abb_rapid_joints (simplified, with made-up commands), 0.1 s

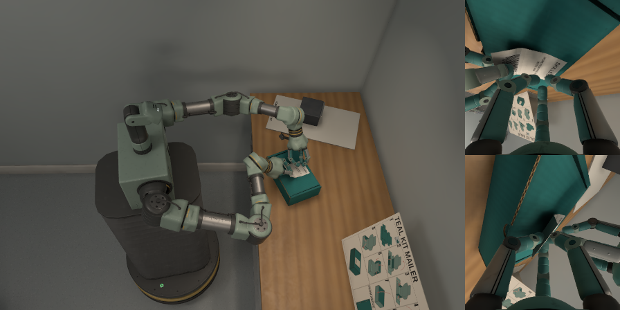R joints 76 22 -85 108 60 -96 106, 613 -18 953, 73 14 -67, 66 13 74, 0, tips 0 -5 145, 5 5 145, -5 5 145. L joints 82 11 -70 52 114 -90 -52, 677 3 966, 15 -44 -88, 46 82 -33, 11, tips 0 13 147, 12 -7 146, -12 -7 146. Torso joints 363. Base. Camera 192 -838 2356, 11 56 -82, 98 -20 0
T_ROB_R: MoveAbsJ [75.9,22.0,-85.3,107.7,59.7,-96.2,105.7], v10, fine, tool0;
T_ROB_R: g_MoveTo 0.0;
T_ROB_R: Set_thumb [0.0,-4.7,144.9];
T_ROB_R: Set_index [4.6,5.3,145.1];
T_ROB_R: Set_middle [-5.0,5.2,145.3];
T_ROB_L: MoveAbsJ [81.7,10.8,-70.2,52.2,113.8,-89.9,-51.7], v10, fine, tool0;
T_ROB_L: g_MoveTo 11.2;
T_ROB_L: Set_thumb [0.0,13.4,146.6];
T_ROB_L: Set_index [11.6,-7.2,146.2];
T_ROB_L: Set_middle [-11.9,-6.8,146.2];
Set_torso [363.1];
Set_base [0.0,0.0,0.0];

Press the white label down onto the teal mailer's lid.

T_ROB_R: MoveAbsJ [75.9,22.1,-85.4,108.2,59.8,-96.6,106.1], v20, fine, tool0;
T_ROB_R: g_MoveTo 39.3;
T_ROB_R: Set_thumb [0.0,21.9,124.5];
T_ROB_R: Set_index [-27.3,-15.9,112.3];
T_ROB_R: Set_middle [26.6,-15.9,112.4];
T_ROB_L: MoveAbsJ [80.6,9.0,-70.4,50.6,111.9,-88.0,-52.7], v150, fine, tool0;
T_ROB_L: g_MoveTo 11.5;
T_ROB_L: Set_thumb [0.0,13.6,146.7];
T_ROB_L: Set_index [11.8,-7.4,146.3];
T_ROB_L: Set_middle [-12.2,-7.0,146.4];
Set_base [-0.1,0.0,0.0];
